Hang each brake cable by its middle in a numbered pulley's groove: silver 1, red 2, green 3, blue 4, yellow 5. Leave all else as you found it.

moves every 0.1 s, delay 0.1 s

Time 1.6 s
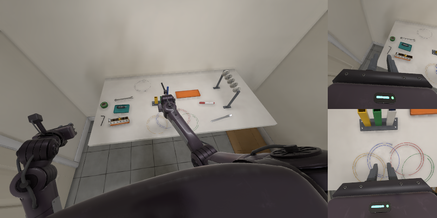C554 R505679377497594533598497518026e543618277 L387617312458557570589512544026e447621199

L490492497504499503500e498499499
L496496498502499501500e498500500
L500499499
L501499499500500500500
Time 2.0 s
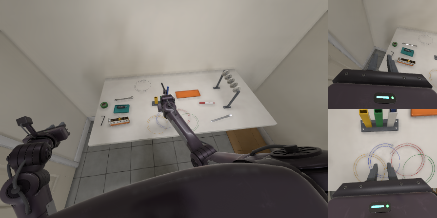C554 R505679377496594533598498518026e543618277 L384615311456553572588512545026e447621199

hold
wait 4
R501499499 L502499498
hold
hold
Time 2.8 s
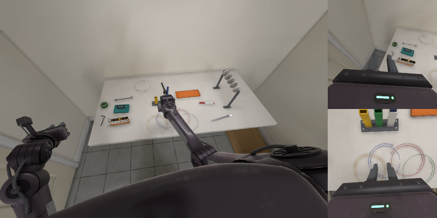C554 R505679377496594533598498518026e543618277 L384615311456554572588512545026e447621199

hold
R501499499 B502500501
B505500503
L501499500 B511500505
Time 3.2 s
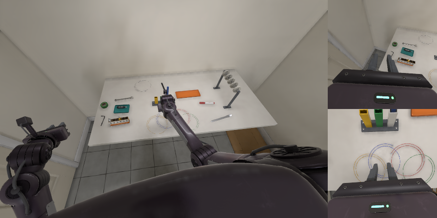C554 R505679377496594533598498518026e543618277 L384615311456553572588512545026e447621199

B517501507
B523501510
B527501512
B532502515
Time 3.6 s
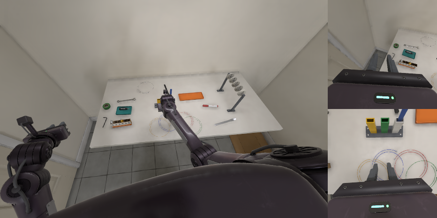C554 R505679377496594533598498518026e543618277 L384615312456554572588512545026e447621200

B536502517
R501499498 B540502518
B544502520
B547503522
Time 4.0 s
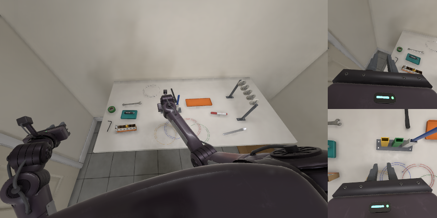C554 R505679377496594533598498518026e543618277 L384615312456553572588512545026e447621200

B549503523
B551503523
B554503524
B554503524
